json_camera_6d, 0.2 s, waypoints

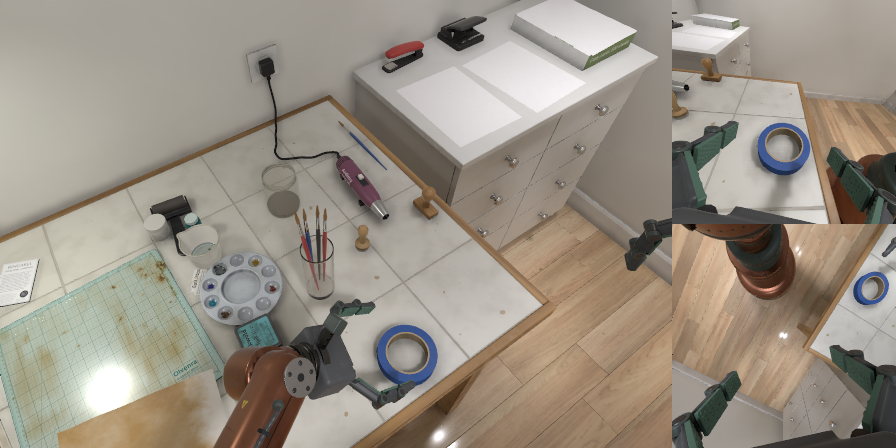R 491 68 638, 2 60 80, -98 -15 13, 138. L 94 212 797, 76 2 65, 40 78 -49, 138. Camera 1617, -2 -60 -80
{"right": {"position": [0.491, 0.068, 0.638], "rotation": [-0.199, 0.784, -0.588, -0.980, -0.148, 0.135], "gripper": 0.138}, "left": {"position": [0.094, 0.212, 0.797], "rotation": [0.508, -0.631, -0.586, 0.399, 0.775, -0.490], "gripper": 0.138}}

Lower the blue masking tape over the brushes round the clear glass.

{"right": {"position": [0.491, 0.068, 0.638], "rotation": [-0.199, 0.784, -0.587, -0.980, -0.148, 0.134], "gripper": 0.138}, "left": {"position": [0.099, 0.221, 0.802], "rotation": [0.425, -0.714, -0.556, 0.477, 0.699, -0.533], "gripper": 0.138}}
